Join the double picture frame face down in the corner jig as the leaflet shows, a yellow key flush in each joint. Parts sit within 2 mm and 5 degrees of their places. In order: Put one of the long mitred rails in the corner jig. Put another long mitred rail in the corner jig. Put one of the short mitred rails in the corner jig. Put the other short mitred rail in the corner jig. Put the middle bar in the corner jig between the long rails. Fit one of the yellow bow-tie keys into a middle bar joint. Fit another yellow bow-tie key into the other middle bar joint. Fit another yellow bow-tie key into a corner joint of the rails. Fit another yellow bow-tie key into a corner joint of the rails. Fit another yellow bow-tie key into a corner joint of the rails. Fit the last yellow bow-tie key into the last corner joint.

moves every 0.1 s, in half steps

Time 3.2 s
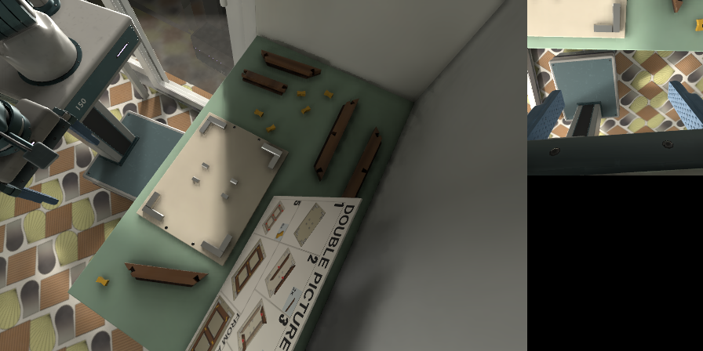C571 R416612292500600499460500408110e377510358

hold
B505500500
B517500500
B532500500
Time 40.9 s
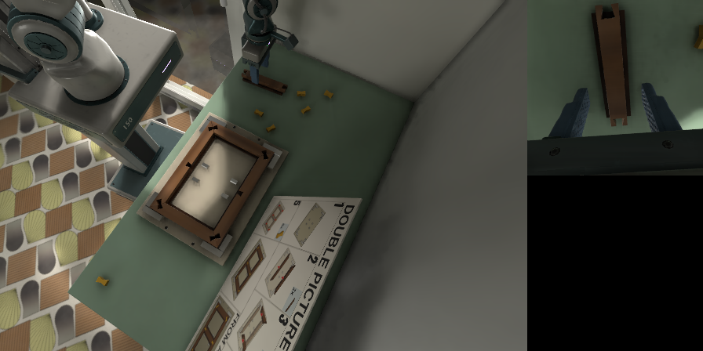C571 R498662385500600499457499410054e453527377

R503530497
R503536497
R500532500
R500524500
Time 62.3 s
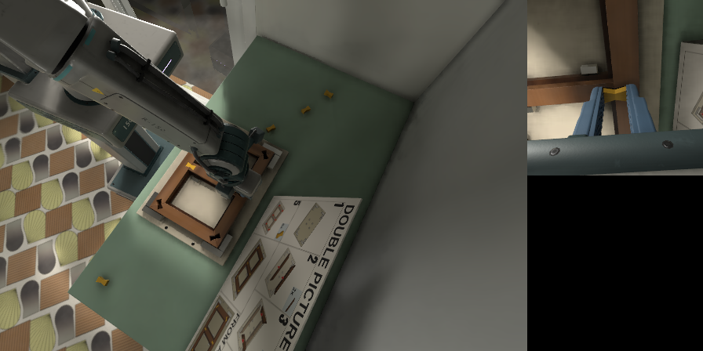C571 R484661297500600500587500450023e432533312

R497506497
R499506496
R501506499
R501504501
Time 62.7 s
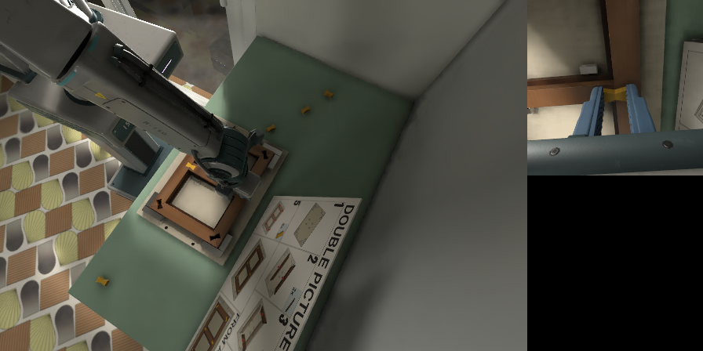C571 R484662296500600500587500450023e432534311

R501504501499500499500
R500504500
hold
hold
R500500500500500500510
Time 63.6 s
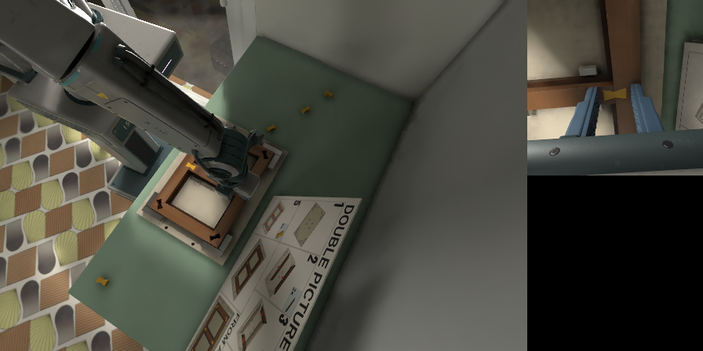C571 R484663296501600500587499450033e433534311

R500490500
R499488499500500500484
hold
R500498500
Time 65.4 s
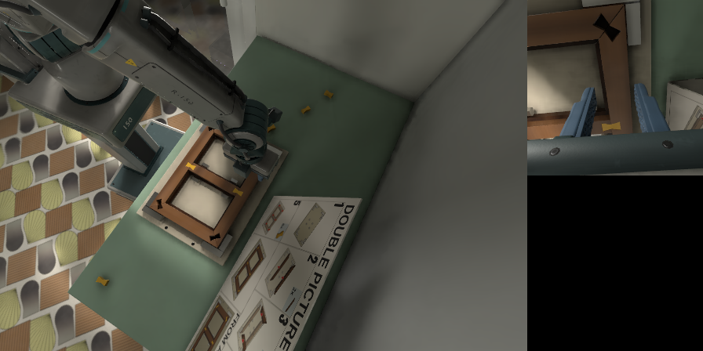C571 R493659307501600500586499449040e440532319

R586500604500504500500
R586500604500504500500
R586500604500504500500
R586500604500504500500
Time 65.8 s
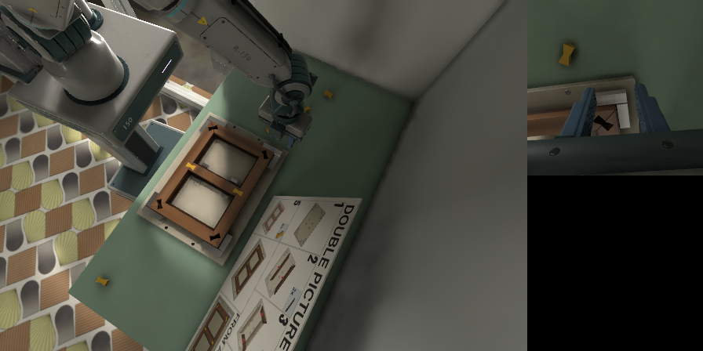C571 R515659332500600500584500446040e454536330

R586500604500504500500
R586500604501504499500
R586500604501506499500
R584498602
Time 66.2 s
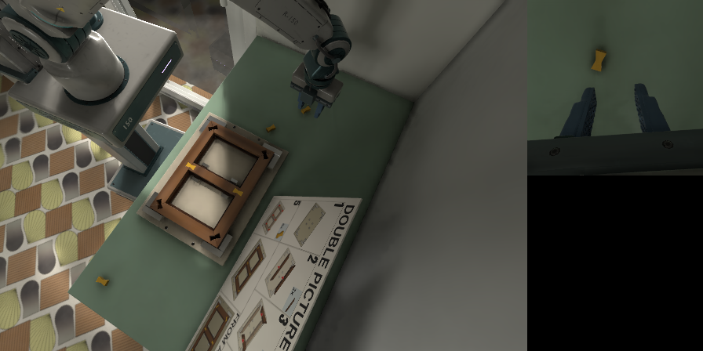C571 R534659354500600500582500443040e466544342

R579500596500504500500
R569502583
R548510556
R526516530500502497500
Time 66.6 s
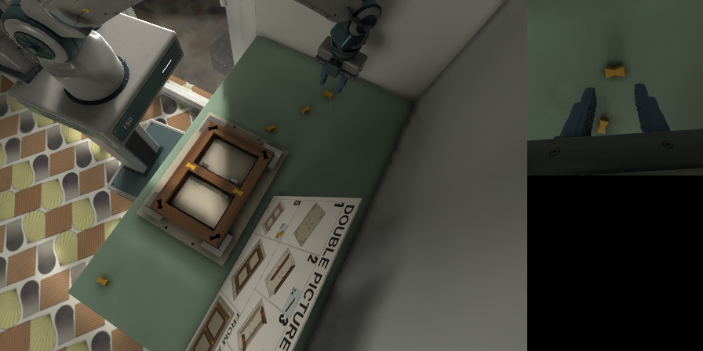C571 R549660372500600500581500442040e476555353

R510512510
hold
hold
R499514499
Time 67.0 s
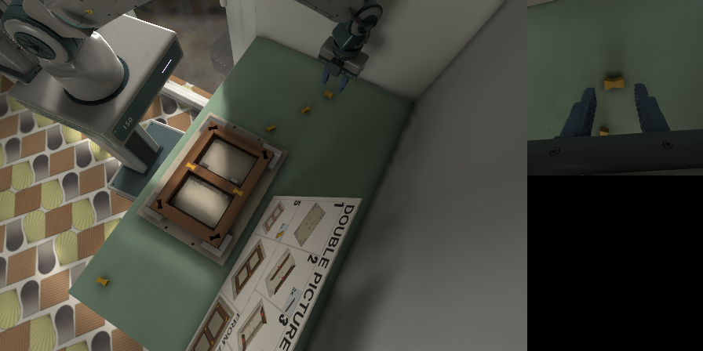C571 R550661373501600500581499441040e477556354

R496528499500498500500
R496534499
R499530499
R500524500
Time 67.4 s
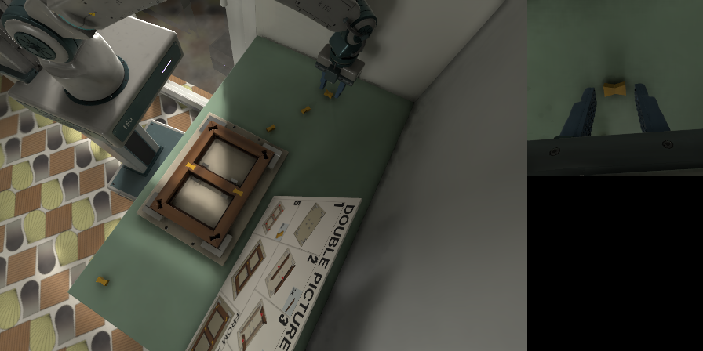C571 R549668373500600500581499442040e479559354

R500516500
hold
hold
R499500499500500500460
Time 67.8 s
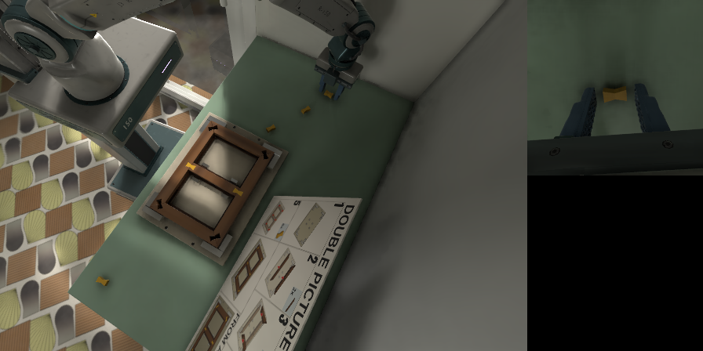C571 R549670373501600500581499442040e479560354

hold
hold
hold
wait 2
R500484500
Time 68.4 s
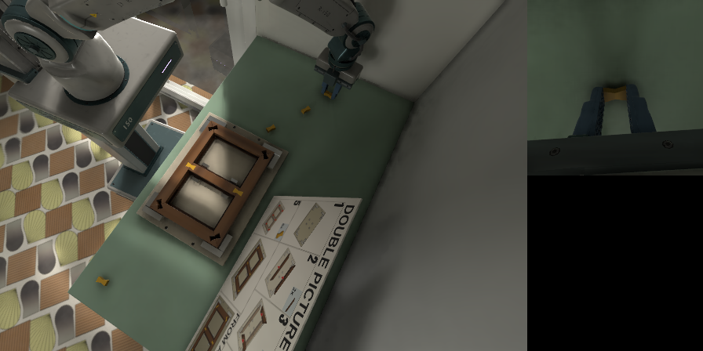C571 R549670373501600500581499442023e479560354

R499466499
R492444491500504500500
R481436480501508501500
R458452454501516501500e462446467
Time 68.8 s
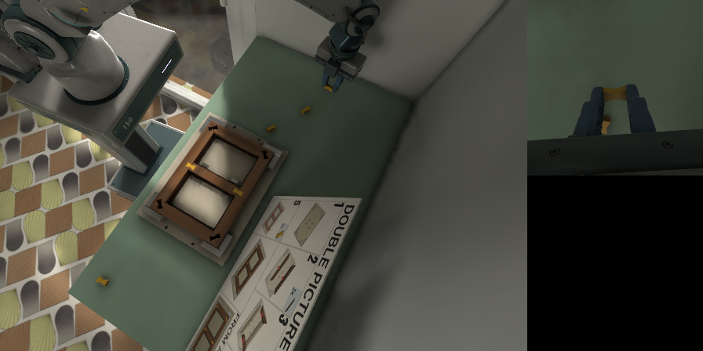C571 R546658370500600500578500438023e475553353

R436480428500526500500e456446457
R424496412500532500500
R417498408501534501500
R414500405501536501500
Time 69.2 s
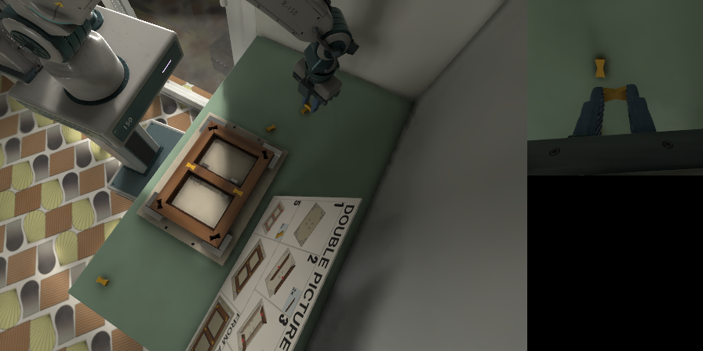C571 R529657351501600501561500421023e464541343

R413500404499536501500
R414500405499536501500
R417500408500536500500
R422500414500532500500
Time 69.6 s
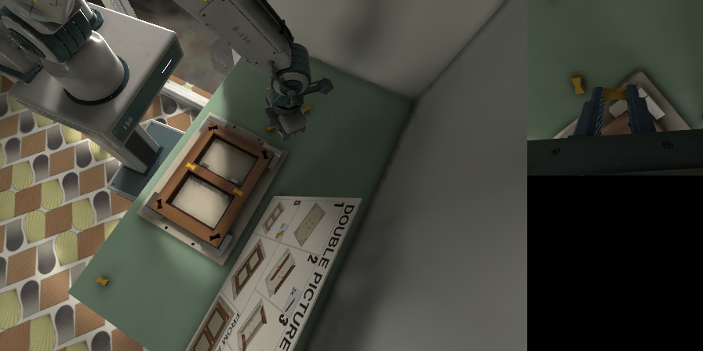C571 R511657331501600500538500407023e453533336

R432500424501528501500
R454502450500518503500
R476504473499510501500
R492506491
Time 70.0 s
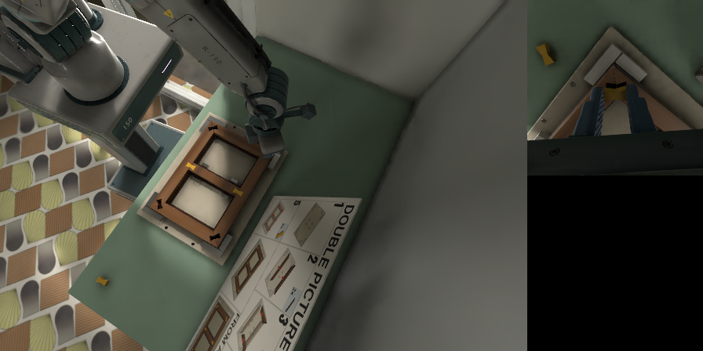C571 R502657321500600500526500403023e447530332

R499506499
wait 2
R500500500
hold
R500502500
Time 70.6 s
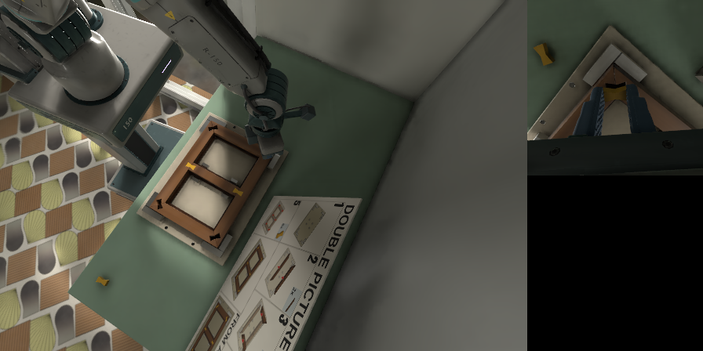C571 R502658321500600500526500404023e448530332

R499508499
R497514497501500499500
R499516499
R500512500
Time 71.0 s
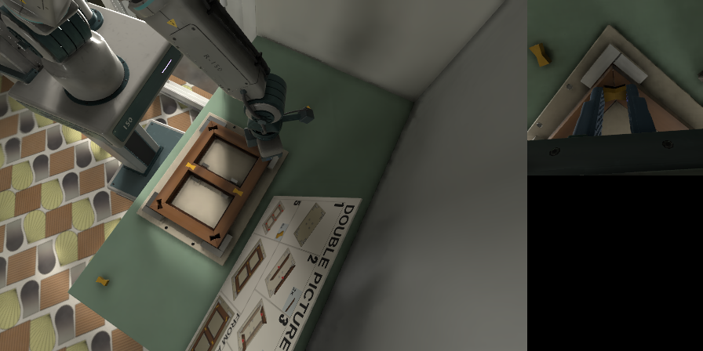C571 R501660321501600500526500403023e448532331

R500506500
R499504499
R499504499
R500506500
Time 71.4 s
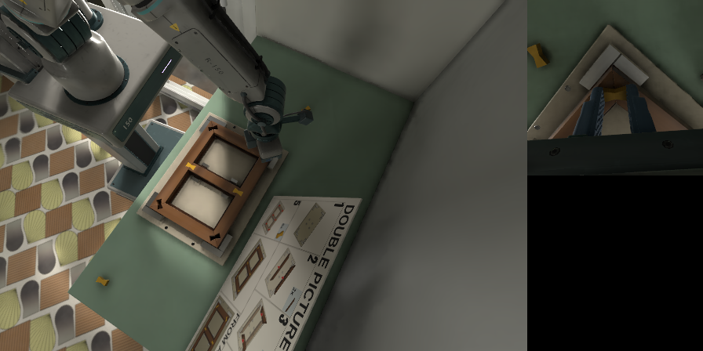C571 R501662321501600500526500404023e449532330

R500506500
R500506500
hold
hold
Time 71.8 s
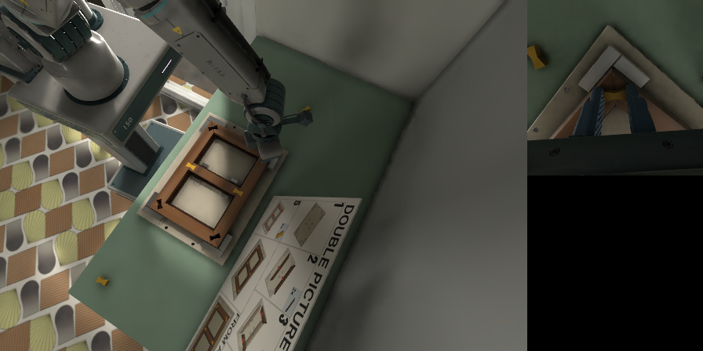C571 R501663321501600500526500404023e450533330

hold
R500500500500500500510
R500500500500500500506
hold
hold
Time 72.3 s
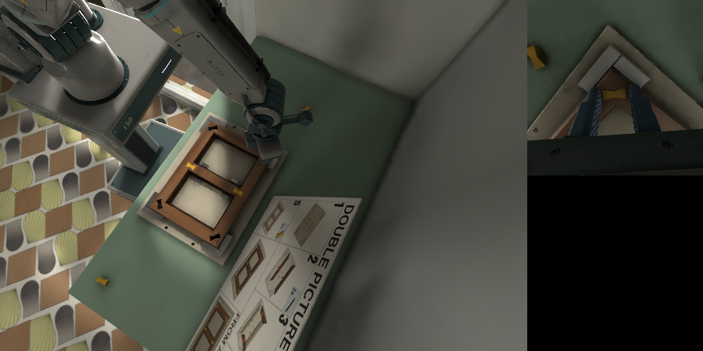C571 R501663321501600500526500404029e450533330

R500496500
R500488500
R500488500500500500484
hold
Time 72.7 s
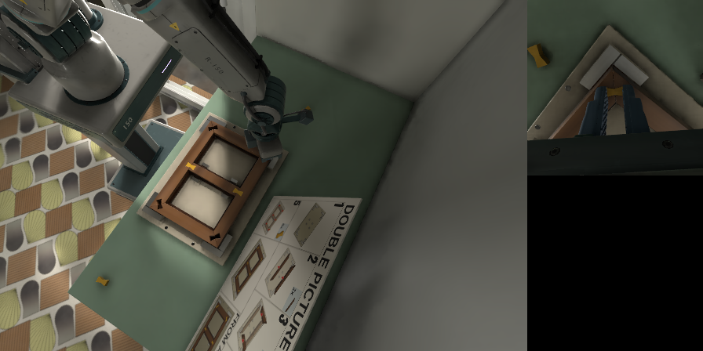C571 R501661321501600500526500404013e449532331

R500498500
hold
R500502500
R500508500
R500512500
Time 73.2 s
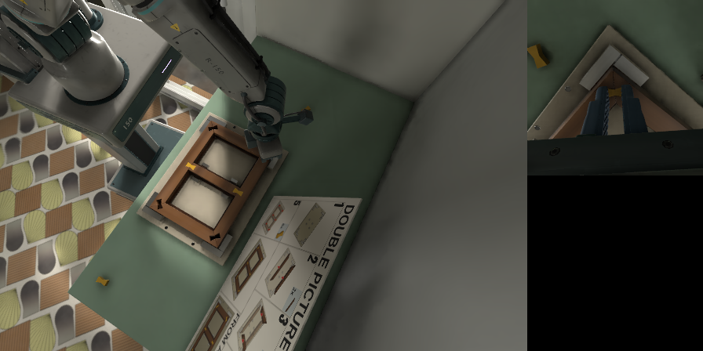C571 R501662321501600500526500404013e449532331

R500514500
R500510500
hold
hold
hold
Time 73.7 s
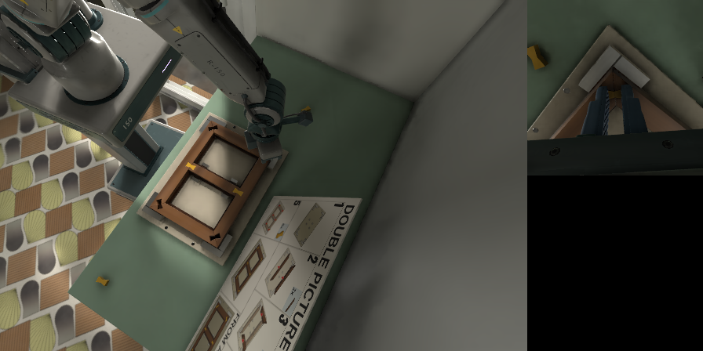C571 R501663321501600500526500403013e450533330

R504490504500506500527
R511478514500514500500
R529476539500534500500
R545486562500556500500
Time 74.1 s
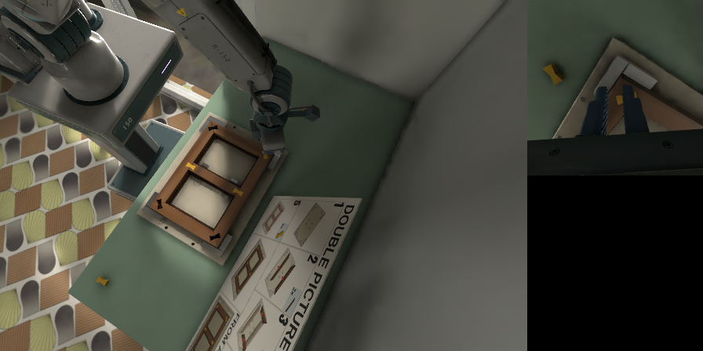C571 R506659326501600500507500400030e451532334

R561494580500572500500
R569498589500580500500
R569500592500584500500
R569500592500584500500
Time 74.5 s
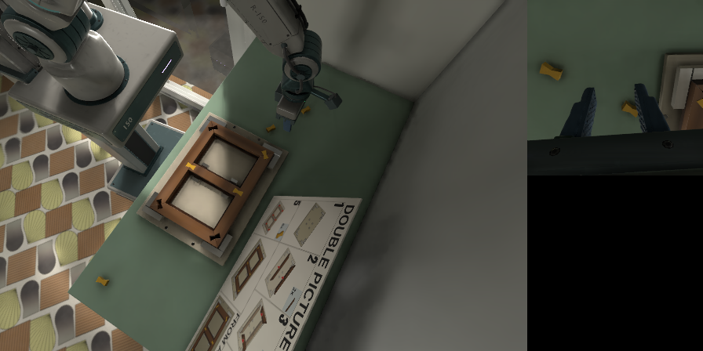C571 R519659343500600500457500410040e460534351

R565500585500578500500
R558502575500570500500
R539510552501548499500
R521516527501526499500
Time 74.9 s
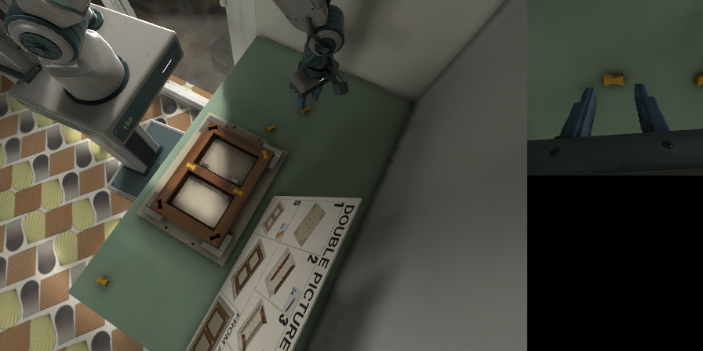C571 R531661359500600500418500443040e467540365

R507512507
R501504501500502500500
hold
hold
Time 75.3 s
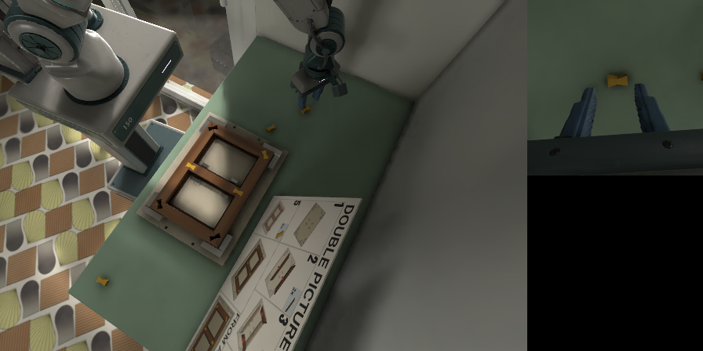C571 R532662360500600500416500446040e468541366

R499512496
R497524494
R499532496
R499532499
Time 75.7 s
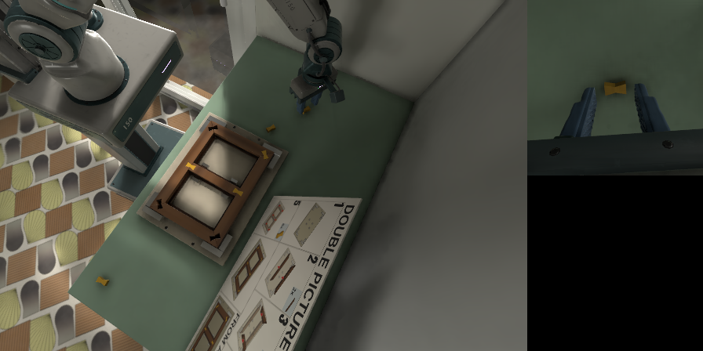C571 R531666359500600500416500445040e470544365

R499524499
R499516499
hold
hold
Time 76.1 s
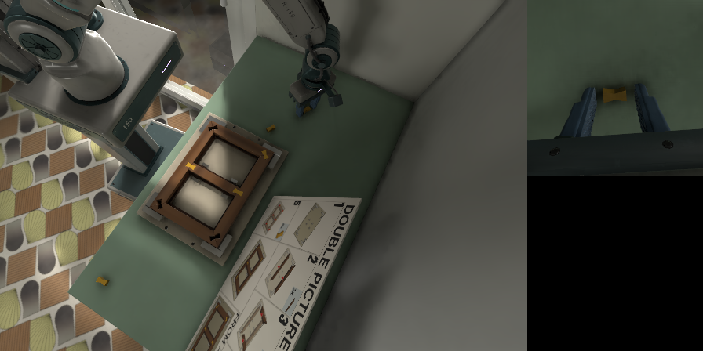C571 R531670359500600500416500445040e472546365

R500500500500500500460
R500500500
hold
hold
hold
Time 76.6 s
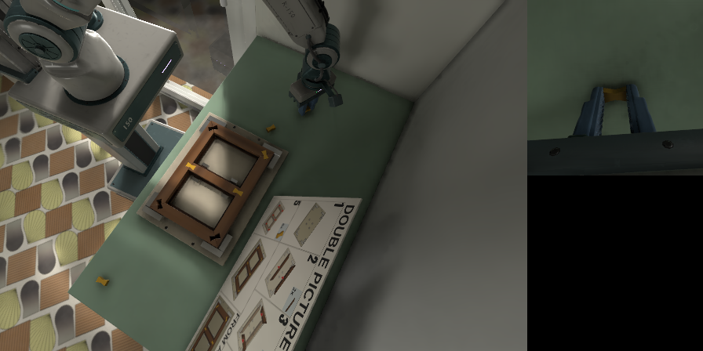C571 R531670359500600500416500445023e472546365

hold
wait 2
R500486500
R499468499
R489446497500502500500
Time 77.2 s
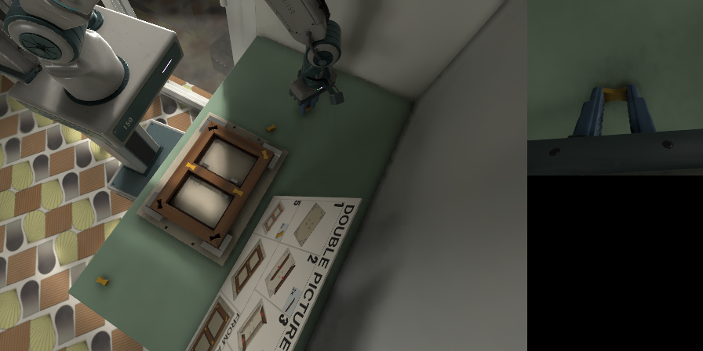C571 R532668359500600500416500445023e470544365

R473436492500504500500
R444452485500508500500
R414478474500512500500
R395494468500514500500
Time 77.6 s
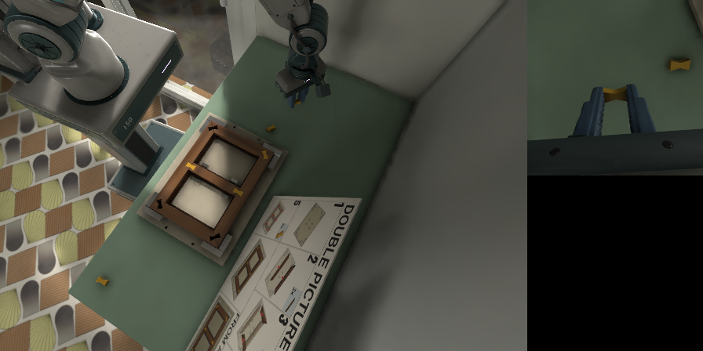C571 R520657356501600500413501450023e460533364

R385500467500516500500
R379500467501516501500
R379500467500516503500
R379500467499516501500
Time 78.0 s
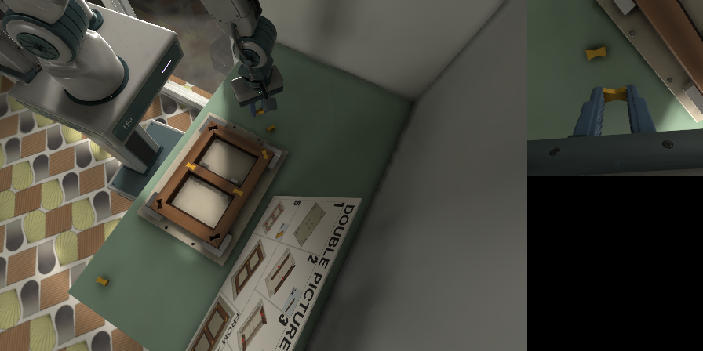C571 R497657349501600500408501460023e448523361

R382502467500516500500
R392500468501516501500
R407500473500514503500
R437502483499508501500
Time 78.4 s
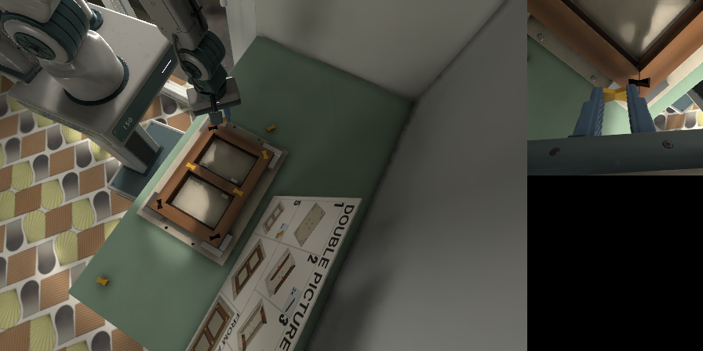C571 R471657342501600500404501472023e438517356

R468502492500504500500
R490506496
R497508497
hold
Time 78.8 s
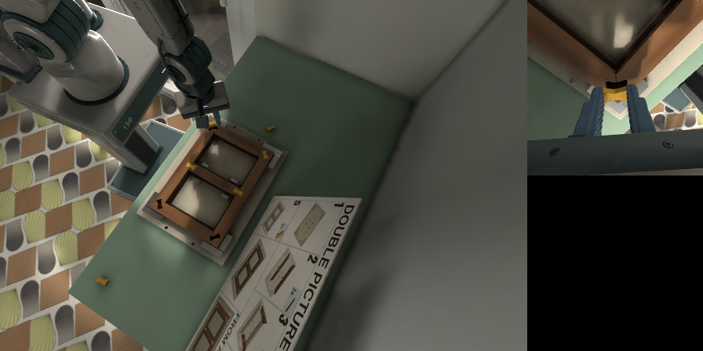C571 R466658341501600500403501474023e437517355

hold
hold
R499508499499500501500
R497514497499502501500
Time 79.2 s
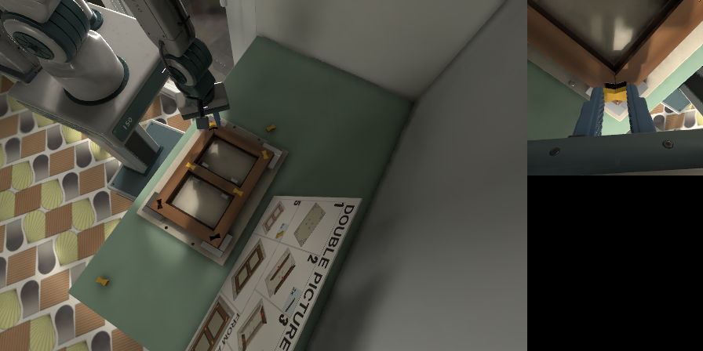C571 R466659341500600500403500474023e438517355

R499514499
R499510499
R500508500
R500506503
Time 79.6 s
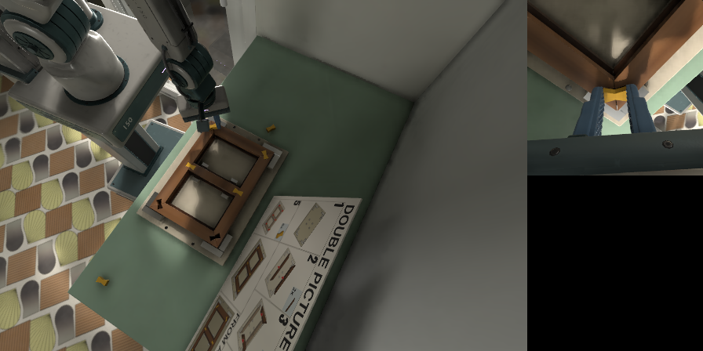C571 R466661341500600499403500475023e440519354

R499504501
R499504499
R501506499
R500506500
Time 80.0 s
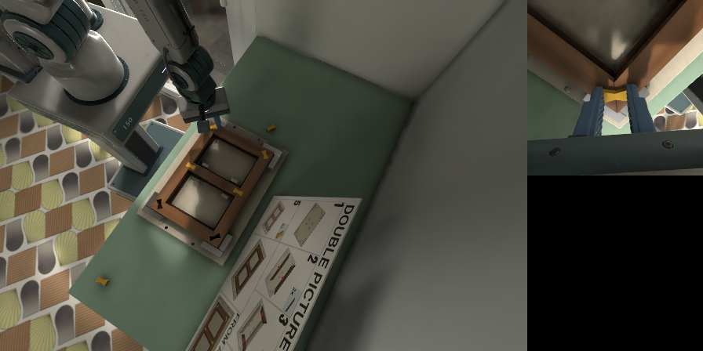C571 R466662341500600499403500475023e441519353

hold
hold
hold
R500500500500500500510
R500500500500500500506
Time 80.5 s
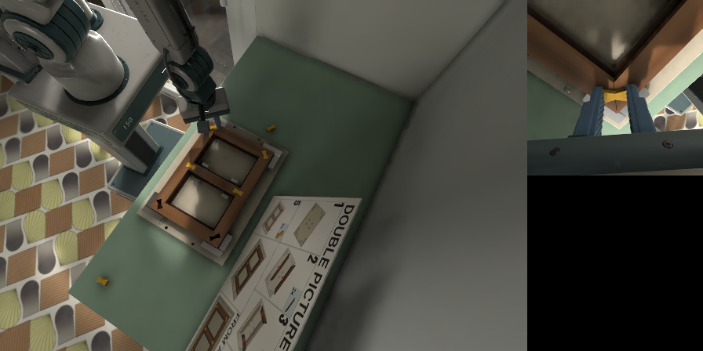C571 R466663341500600499403500475023e442520353

hold
hold
R500496500
R500490500
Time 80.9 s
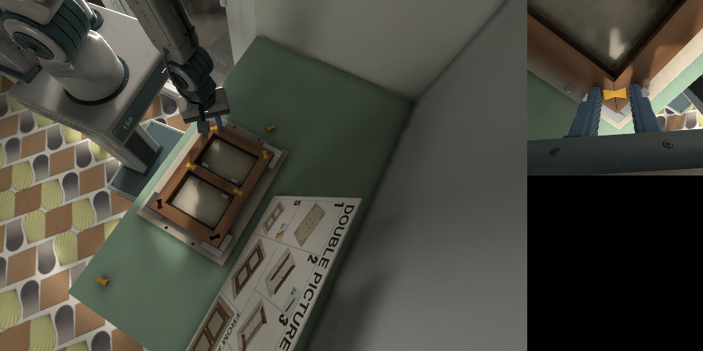C571 R466663341500600499403500475029e441520353

R500488500500500500484
hold
R500498500
hold
